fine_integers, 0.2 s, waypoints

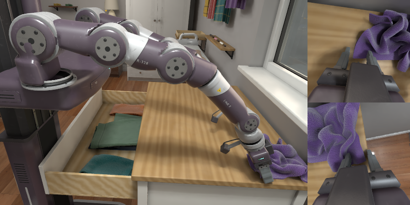R 701 -139 180, 48 1 -88, 0 -100 -2, 50. L 723 85 180, 57 -13 -81, -15 -99 6, 53. Base. Camera 345 -694 680, -3 90 -43, 100 5 3
70069,-13855,17984,-30303,125,-7732,5047,72264,8465,17961,28926,-1917,9215,5278,0,0,0

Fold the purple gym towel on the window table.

70124,-13038,17736,-30351,113,-7696,2796,72505,7877,17668,28412,-3486,9056,3438,-33,32,4
